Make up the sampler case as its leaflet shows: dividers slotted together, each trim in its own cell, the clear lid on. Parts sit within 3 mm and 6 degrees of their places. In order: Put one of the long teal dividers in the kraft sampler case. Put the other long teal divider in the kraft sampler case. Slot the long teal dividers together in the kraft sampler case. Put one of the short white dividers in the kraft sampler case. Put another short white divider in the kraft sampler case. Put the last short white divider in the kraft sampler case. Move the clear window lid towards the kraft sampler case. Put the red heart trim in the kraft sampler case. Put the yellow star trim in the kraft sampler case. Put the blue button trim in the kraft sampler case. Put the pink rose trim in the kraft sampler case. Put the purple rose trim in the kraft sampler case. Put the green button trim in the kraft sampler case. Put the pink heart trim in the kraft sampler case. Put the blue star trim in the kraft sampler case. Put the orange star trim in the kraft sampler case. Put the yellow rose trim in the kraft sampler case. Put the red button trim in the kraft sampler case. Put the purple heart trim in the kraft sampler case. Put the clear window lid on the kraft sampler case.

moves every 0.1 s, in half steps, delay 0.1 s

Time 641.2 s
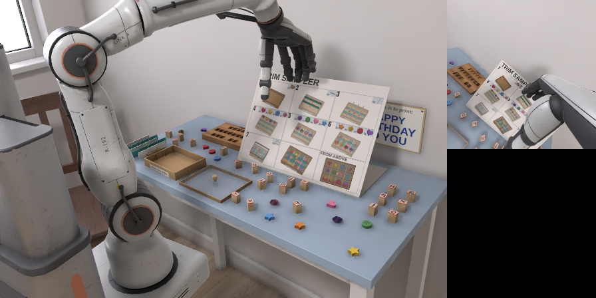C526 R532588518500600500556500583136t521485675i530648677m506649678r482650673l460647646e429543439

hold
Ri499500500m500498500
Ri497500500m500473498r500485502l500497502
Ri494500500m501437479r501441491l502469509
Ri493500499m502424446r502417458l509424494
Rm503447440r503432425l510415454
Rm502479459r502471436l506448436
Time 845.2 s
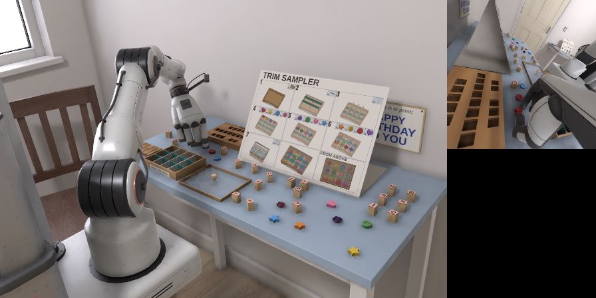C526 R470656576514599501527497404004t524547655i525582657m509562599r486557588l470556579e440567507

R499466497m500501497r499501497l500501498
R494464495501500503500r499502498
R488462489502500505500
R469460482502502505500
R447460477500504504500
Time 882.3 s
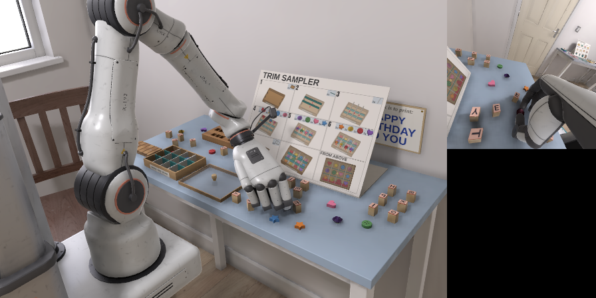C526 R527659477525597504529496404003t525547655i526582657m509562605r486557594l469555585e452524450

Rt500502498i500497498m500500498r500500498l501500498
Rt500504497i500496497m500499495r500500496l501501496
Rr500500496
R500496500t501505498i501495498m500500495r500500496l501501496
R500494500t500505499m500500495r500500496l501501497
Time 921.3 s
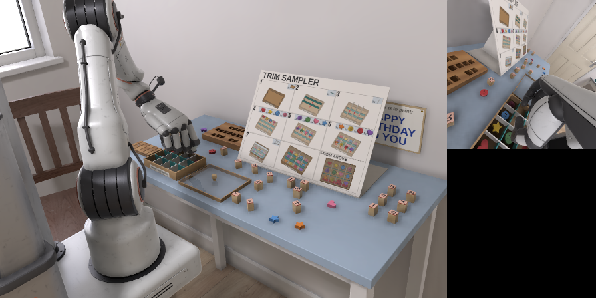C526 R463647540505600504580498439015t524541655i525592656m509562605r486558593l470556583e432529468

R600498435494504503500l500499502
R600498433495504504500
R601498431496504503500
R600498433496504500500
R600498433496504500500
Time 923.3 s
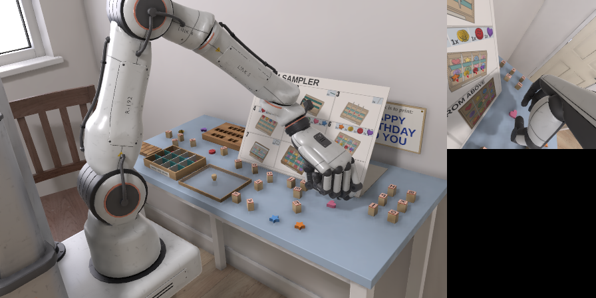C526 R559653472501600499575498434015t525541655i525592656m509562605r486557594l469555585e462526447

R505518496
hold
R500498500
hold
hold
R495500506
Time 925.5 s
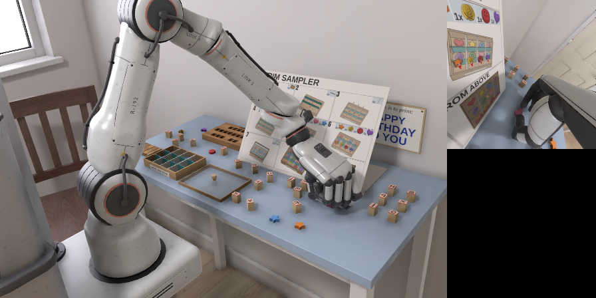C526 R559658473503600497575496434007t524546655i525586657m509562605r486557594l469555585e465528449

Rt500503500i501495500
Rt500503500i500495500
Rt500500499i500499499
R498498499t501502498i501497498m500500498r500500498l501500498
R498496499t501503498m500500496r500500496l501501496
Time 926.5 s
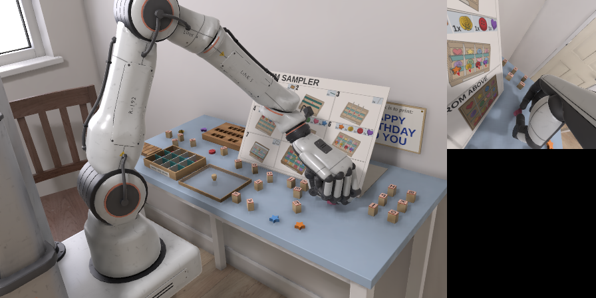C526 R559654473503600497575496434004t524547655i526582657m509562597r486557587l470557578e462527448

R491466504500498500500i500497498
R480466512r499502499
R462468525500494500500
R442472537500492500500r500501499
R421478551499488502500t500504498m500500499l500500499
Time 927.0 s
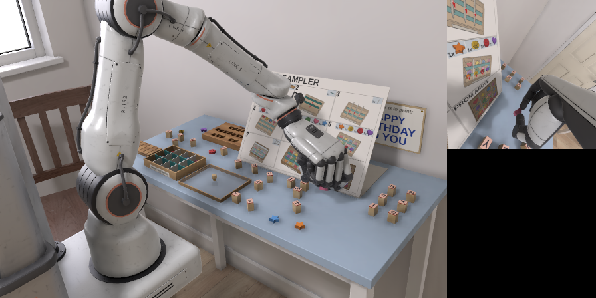C526 R551645479504600498578495437004t524547655i525582657m509563595r486559585l470558577e454524444

R408484560499486502500t500505498i501496498m500500497r500501497l500500498
R404488563501486503500i501495498m500501496r500501497l500501497
R403492565500484504500t501506498i501494497r500501497
R403494565500484504500m500501497r500501497l500501498
R400496565503484504500
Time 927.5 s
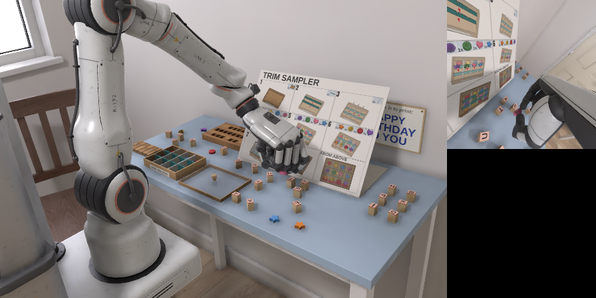C526 R525642496504600497586495449005t524547655i525582657m509564591r486560581l469559573e443521441

R403498565503484504500
R403500565500484504500
R403500565500486504500
R400500565503486504500
R403502565503484504500
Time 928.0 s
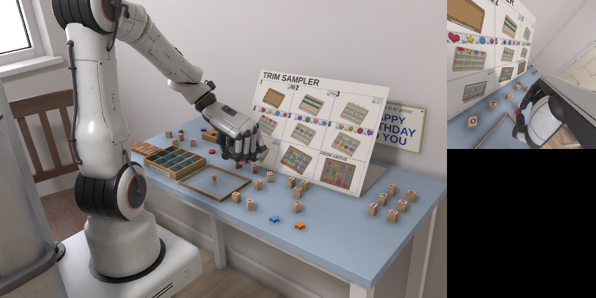C526 R498641514505600498592495461005t524547655i525582657m509564589r486561580l469559573e439521442

R401504564502484505500
R403506565502484505500
R403506565503484504500
R401508564501484503500
R404512563501484503500
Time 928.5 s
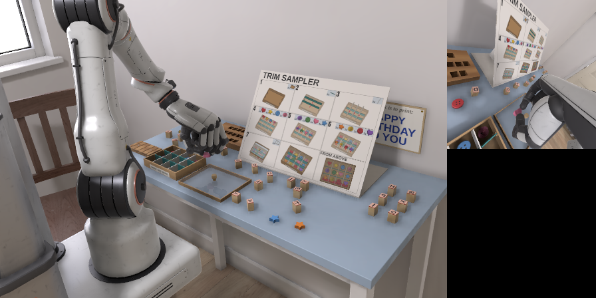C526 R471643531505600498597495475005t524547655i525582657m509564589r486561580l469559573e435523450

R419520552503486504500
R438524542503490504500
R458524528501494503500
R473524517501496503500
R487514507
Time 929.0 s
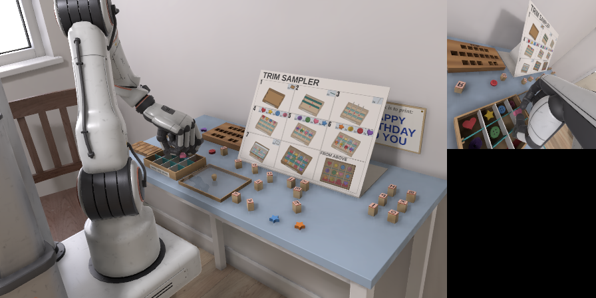C526 R455649542505600499598495483005t524547655i525582657m509564589r486561580l469559573e431526461

hold
Rt500505498
Rt500503498i501496498
R500500500t500503499i501497499m500499502r500500502l501499501
R491502504m500499504r500499503l501499502
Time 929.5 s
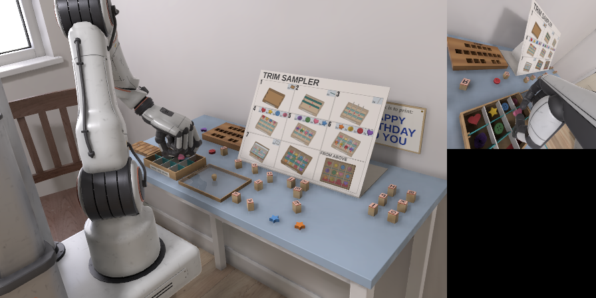C526 R455650542504600499599496483005t524547655i526582657m509564590r486560580l469559573e431526461

R483504507499498502500m500499504l501499503
R487504504i500497498r500499502
R496502500
R501504498
R501506498
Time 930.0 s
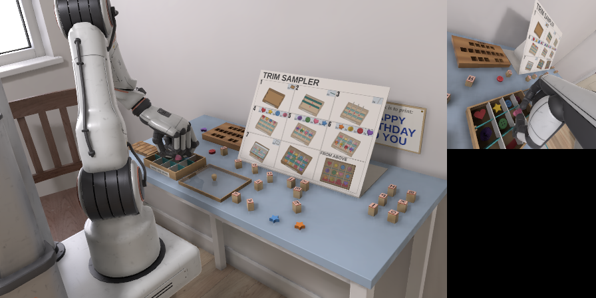C526 R452651543503600499599497484004t524547655i525582657m509563593r486559584l469558576e430527462

R501506498
hold
R501500498
Rm500500502r500500501l501500501
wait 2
Rt500501499i500498499m500500499
Rt500499500i500499500r500500499l500500499
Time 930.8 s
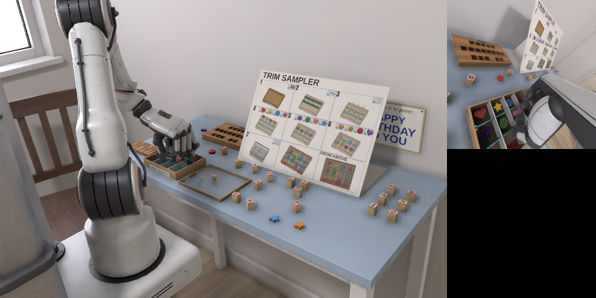C526 R452652543503600499599497484004t524547655i525582657m509563595r486559585l470558577e430527463

Ri500501500
Rt500498500i500502500
R501492498t500497500i499505500m500500501r500500501l500500501
R501486498t500493500i499509500m500498505r500498504l500499502
R501476498t500495500m500499507r500498507
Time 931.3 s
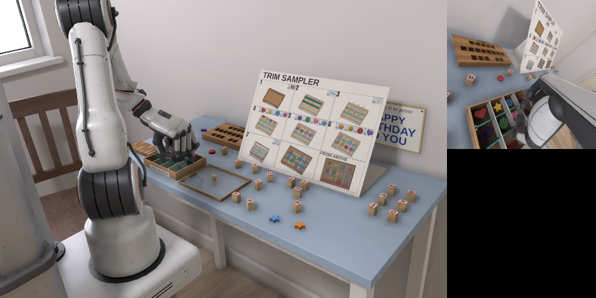C526 R452651543503600499599497484010t524543655i525588657m509562596r486558585l469557577e430527462

R502468496500502500500m500500508r500499507l500500502
R509472487500508500500m500501506r499501504l501500502
R521482473500516500500t500501500r500500503l501500502
R537488456502526501500t500501500l500500502
R550486443502534501500m500500501l500500502
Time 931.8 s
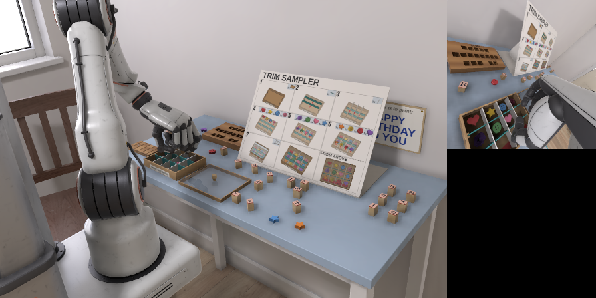C526 R456645539503600499597497476015t524541655i525592657m509562604r486557593l469557580e432525457

R562486429500542500500l500500502
R569486416498550499500l500500502
R573490412498554499500l500500502
R573492412498554499500
R574496410498554499500l501499501
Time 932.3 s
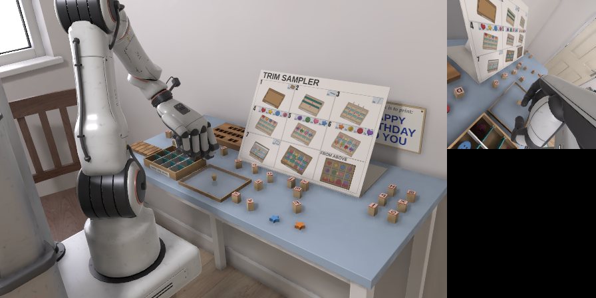C526 R475642516501600500574499433015t524541655i525592657m509562605r486557593l469557583e437523449

R573496412496554498500l501499501
R574498410496554498500
R575500413496554498500
R574504410496554498500
R574506410496554498500
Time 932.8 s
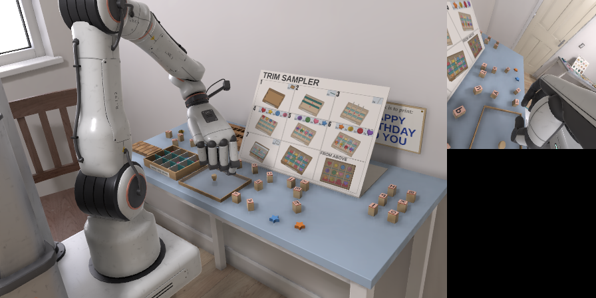C526 R493642495500600499536499407015t524541655i525592657m509562605r486557593l470556584e443522445

R573508412497554496500
R573512412497554496500
R571518411497552496500
R569524414497550496500
R557536430496540498500
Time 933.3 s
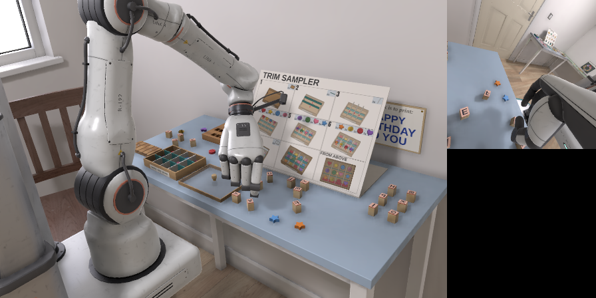C526 R513645471500600499487499401015t524541655i525592657m509562605r486557593l470556584e453524446

R538546452496528500500
R524542472496516500500
R510532485496510498500
R504518493
hold
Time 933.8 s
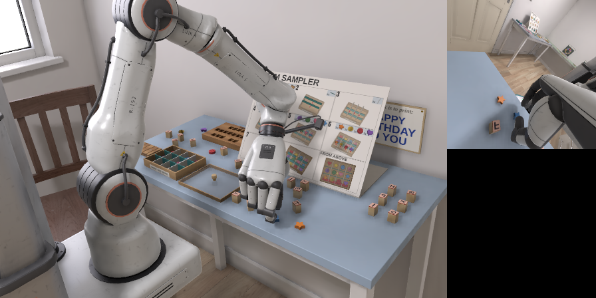C526 R521656461499600496467496406015t524541655i525592657m509562605r486557593l470556584e463528450

hold
hold
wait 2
R497500501
hold
hold
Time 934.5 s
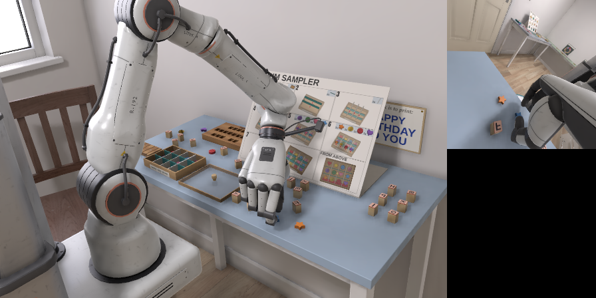C526 R521656462500600496467496406015t524541655i525592657m509562605r486557593l470556584e463527450

hold
R496500503501500503500
R496504507501502503500
R497508505
R498512499
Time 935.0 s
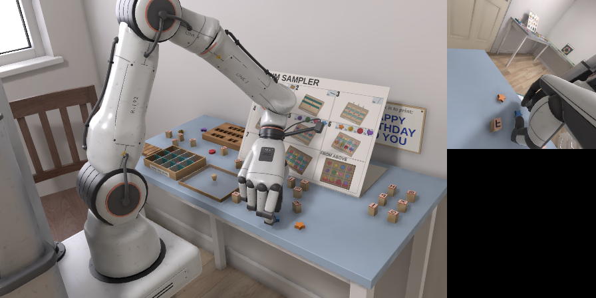C526 R520657463499600496467496406015t524541655i525592657m509562605r486557593l470556584e464528451

R499512497502500501500
R501510498
R500508500
R498506499
hold
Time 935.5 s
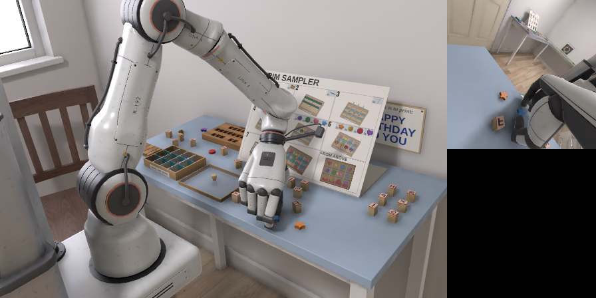C526 R520660463498600497467497406015t524541655i525592657m509562605r486557593l470556584e466529452

R498500499
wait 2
R499494497t500505500i500495500
R499490497
R499492497i500495500
Rt500502500i501494500
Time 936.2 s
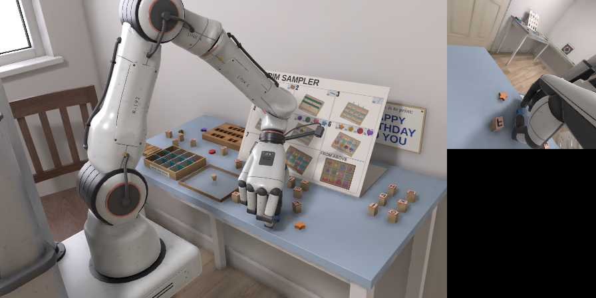C526 R520659462498600497467497406008t524545655i525588657m509562605r486557593l470556584e465528451

Rt500502500i501494500
R500498500t500502500i501494500
Rt500500499i500499499
Rt500502498i500497498m500500498r499500498l500500499
Rt501505497i501496497m500499495r500500496l501500496
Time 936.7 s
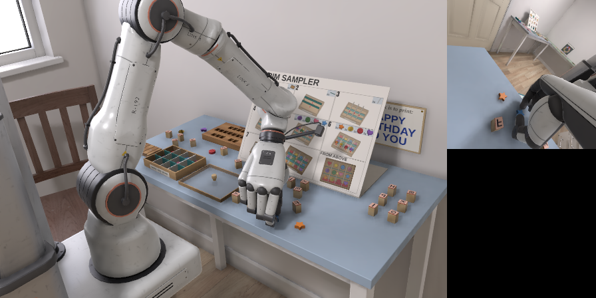C526 R520658462498600497467497406006t524546655i525583657m509562605r486557593l470556584e465528451

Ri501495497r500500496
R498496499t500507498i501493497m500500495r500500496l501501496
R498492499t500507498m500500495r500500496l501501497
R498486499r500500496l501501497
R501478498m500500496r500501496l500501497
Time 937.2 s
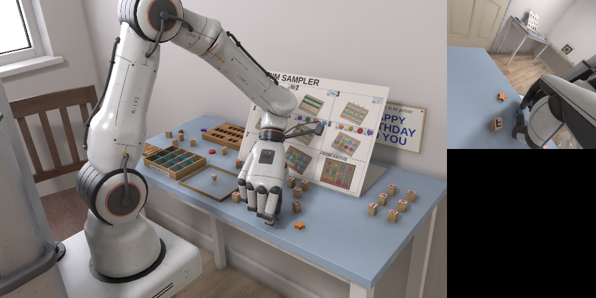C526 R520656462498600497467497406005t525546655i525583657m509561596r486557586l470557577e464528451

R501472498m500500496r499501496l500501497
R500468500
R495464506500498500500m500501497r499501497l500501497
R488462514500492500500
R474462529498482499500m500502498r500502498l500501498
